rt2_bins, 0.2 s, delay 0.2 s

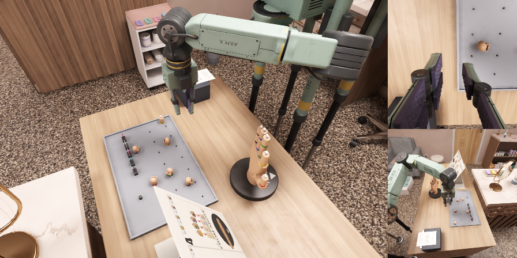R 597 82 149, 0 1 -100, 100 -10 0, 25. Base. Camera 815 594 658, -30 -61 -74, -88 47 -3

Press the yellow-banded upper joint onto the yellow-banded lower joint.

0 140 98 112 129 127 140 201 128 128 128
